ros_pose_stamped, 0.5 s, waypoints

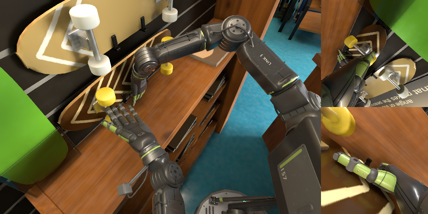R 648 -374 71, 81 -38 -44, -39 19 -90, 49, tips 123 19 41, 23 81 105, 5 84 111, -13 79 106, -40 123 85. L 567 -110 249, 33 -51 79, -66 48 58, 28, tips 56 -104 74, 26 -140 101, 5 -154 102, -18 -145 98, -40 -123 85. Camera 403 181 616, 12 -62 -77, -99 -15 -3
right_pose: {position: {x: 0.6475, y: -0.3737, z: 0.0710}, orientation: {x: -0.451, y: 0.717, z: -0.448, w: 0.286}}
right_gripper: {position: 0.0485}
right_thumb: {thumb_x: 0.1233, thumb_y: 0.0188, thumb_z: 0.0413}
right_index: {index_x: 0.0232, index_y: 0.0806, index_z: 0.1048}
right_middle: {middle_x: 0.0047, middle_y: 0.0841, middle_z: 0.1110}
right_ring: {ring_x: -0.0134, ring_y: 0.0786, ring_z: 0.1057}
right_little: {little_x: -0.0399, little_y: 0.1230, little_z: 0.0851}
left_pose: {position: {x: 0.5673, y: -0.1099, z: 0.2490}, orientation: {x: 0.319, y: 0.044, z: 0.399, w: 0.858}}
left_gripper: {position: 0.0281}
left_thumb: {thumb_x: 0.0556, thumb_y: -0.1040, thumb_z: 0.0745}
left_index: {index_x: 0.0262, index_y: -0.1403, index_z: 0.1009}
left_middle: {middle_x: 0.0046, middle_y: -0.1537, middle_z: 0.1016}
left_ring: {ring_x: -0.0176, ring_y: -0.1447, ring_z: 0.0975}
left_little: {little_x: -0.0397, little_y: -0.1231, little_z: 0.0850}

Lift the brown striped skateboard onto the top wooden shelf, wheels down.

right_pose: {position: {x: 0.6559, y: -0.3789, z: 0.0992}, orientation: {x: -0.450, y: 0.731, z: -0.436, w: 0.269}}
right_gripper: {position: 0.0497}
right_thumb: {thumb_x: 0.1225, thumb_y: 0.0171, thumb_z: 0.0431}
right_index: {index_x: 0.0231, index_y: 0.0811, index_z: 0.1055}
right_middle: {middle_x: 0.0047, middle_y: 0.0840, middle_z: 0.1110}
right_ring: {ring_x: -0.0135, ring_y: 0.0790, ring_z: 0.1059}
right_little: {little_x: -0.0400, little_y: 0.1225, little_z: 0.0850}
left_pose: {position: {x: 0.5756, y: -0.1136, z: 0.2704}, orientation: {x: 0.320, y: 0.045, z: 0.399, w: 0.858}}
left_gripper: {position: 0.0276}
left_thumb: {thumb_x: 0.0551, thumb_y: -0.1035, thumb_z: 0.0738}
left_index: {index_x: 0.0269, index_y: -0.1430, index_z: 0.0974}
left_middle: {middle_x: 0.0049, middle_y: -0.1532, middle_z: 0.1021}
left_ring: {ring_x: -0.0180, ring_y: -0.1444, ring_z: 0.0975}
left_little: {little_x: -0.0398, little_y: -0.1232, little_z: 0.0854}
